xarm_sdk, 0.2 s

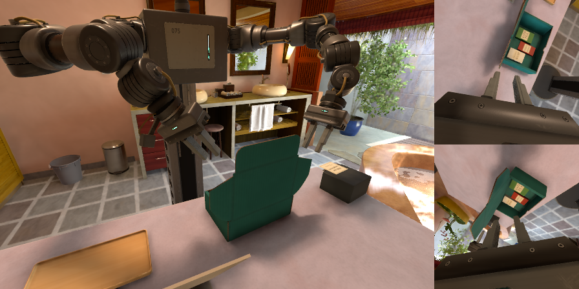R 594 -150 254, 13 59 -80, -75 -47 -47, 31. L 638 175 217, 6 -49 -87, -99 -17 3, 29. Base. Camera 983 -332 455, -82 43 -39, 47 88 -1
right.set_servo_cartesian([593.9, -150.4, 253.8, -149.2, 22.1, -45.1])
right.set_gripper_position(236)
left.set_servo_cartesian([638.2, 175.3, 216.6, 178.1, -29.2, -79.6])
left.set_gripper_position(226)
base.move(0.0, 0.0, 0.0)

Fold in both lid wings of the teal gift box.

right.set_servo_cartesian([607.1, -152.7, 264.1, -151.9, 30.8, -51.9])
left.set_servo_cartesian([646.1, 173.7, 220.3, 178.5, -29.6, -83.2])
